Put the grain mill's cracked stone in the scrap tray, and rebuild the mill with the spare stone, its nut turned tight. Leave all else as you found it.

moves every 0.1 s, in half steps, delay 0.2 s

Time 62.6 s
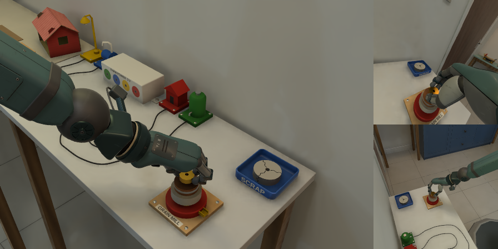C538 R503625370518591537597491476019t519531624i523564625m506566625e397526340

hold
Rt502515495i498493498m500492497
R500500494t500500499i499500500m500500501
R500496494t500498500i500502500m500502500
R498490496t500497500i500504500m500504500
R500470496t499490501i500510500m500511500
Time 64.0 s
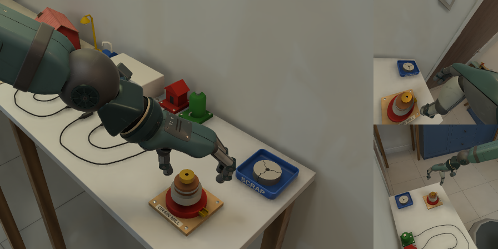C538 R506609355508598517599494489070t516504625i524589625m506589625e393524337

R512486456481484508500
R508492473489490505500
R503496486494496502500
R501498493
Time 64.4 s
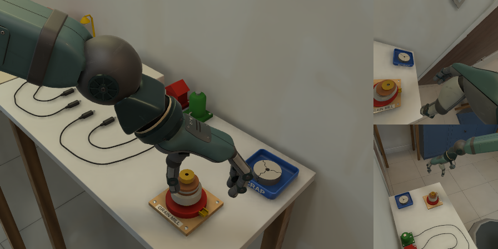C538 R509606345501600502600499503070t516504625i524589625m506589625e396525335

R501500497
hold
hold
hold
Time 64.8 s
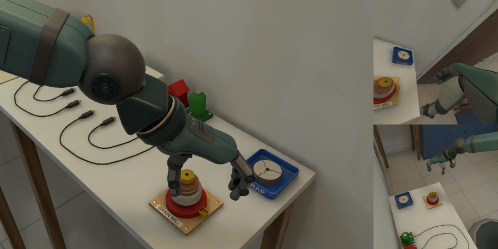C538 R510605343500600500600500504070t516504625i524589625m506589625e397525335

hold
hold
hold
hold
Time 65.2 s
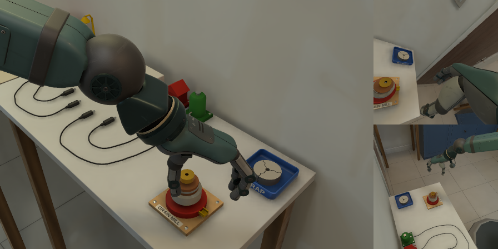C538 R510605343500600500600500504070t516504625i524589625m506589625e397525335

hold
hold
hold
hold
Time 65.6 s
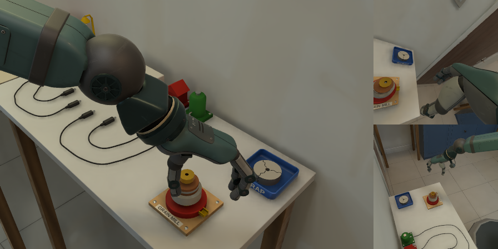C538 R510605343500600500600500504070t516504625i524589625m506589625e397525335

done
